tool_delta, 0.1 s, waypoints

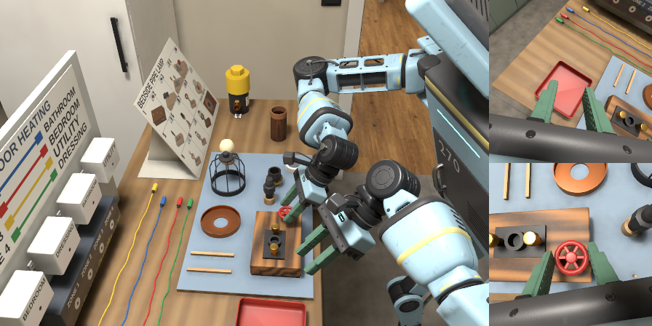R 73 841 820, -54 84 -4, -7 0 100, 46. L 88 688 543, -68 71 -18, -25 0 97, 35. Base. Camera 927, -3 64 77, 100 4 0

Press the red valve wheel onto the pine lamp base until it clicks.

R500500500500499502488 L500500500499500500500 B500500500
